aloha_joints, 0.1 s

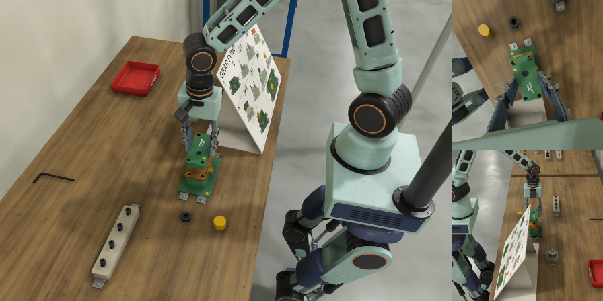R joints 29 23 41 119 -21 45 -65, 441 43 122, 1 1 -100, 100 -1 1, 52. Torso joints 409. Base. Camera 254 703 822, 12 -68 -72, -98 -21 3
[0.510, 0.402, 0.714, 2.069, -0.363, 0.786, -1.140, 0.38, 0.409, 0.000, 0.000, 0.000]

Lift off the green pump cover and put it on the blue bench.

[0.531, 0.364, 0.739, 2.033, -0.320, 0.852, -1.177, 0.31, 0.409, 0.000, 0.000, 0.000]
